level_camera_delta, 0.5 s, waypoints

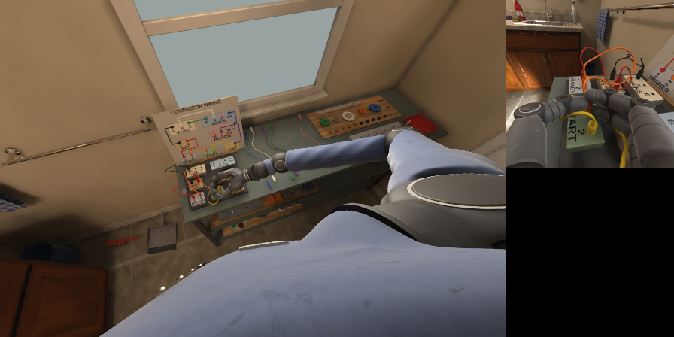R -199 810 383, -90 41 -15, -17 0 99, 0, tips 0 -14 159, 15 2 158, -15 12 162. Base. Head -19 58. Camera 1734, 0 85 52, 100 0 0

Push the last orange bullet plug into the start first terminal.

R506507502500500499500t500520486i500488492m500480488 B500500500
